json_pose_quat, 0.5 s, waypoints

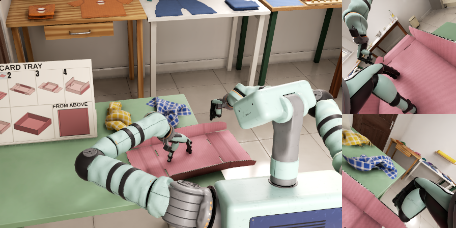R 723 -1 44, 1 24 -97, 98 18 5, 0, tips 18 37 68, 15 40 104, 5 36 62. L 551 162 14, 1 -1 -100, -42 91 -2, 76, tips 13 5 105, 18 -84 105, 3 -83 105. Base. Camera -542 397 972, 81 -15 -57, -16 -99 3
{"right": {"position": [0.723, -0.001, 0.044], "rotation": [0.074, -0.632, -0.766, -0.095], "gripper": 0.000, "thumb": [0.018, 0.037, 0.068], "index": [0.015, 0.040, 0.104], "middle": [0.005, 0.036, 0.062]}, "left": {"position": [0.551, 0.162, 0.014], "rotation": [0.005, -0.216, 0.976, -0.008], "gripper": 0.076, "thumb": [0.013, 0.005, 0.105], "index": [0.018, -0.084, 0.105], "middle": [0.003, -0.083, 0.105]}, "base": [0.000, 0.000, 0.000]}

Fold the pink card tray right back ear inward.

{"right": {"position": [0.693, -0.015, 0.037], "rotation": [0.074, -0.632, -0.765, -0.095], "index": [0.015, 0.040, 0.105]}, "left": {"position": [0.550, 0.164, 0.002], "rotation": [0.000, -0.217, 0.976, -0.001], "gripper": 0.078, "thumb": [0.015, 0.006, 0.105], "index": [0.018, -0.085, 0.106], "middle": [0.002, -0.084, 0.107]}}
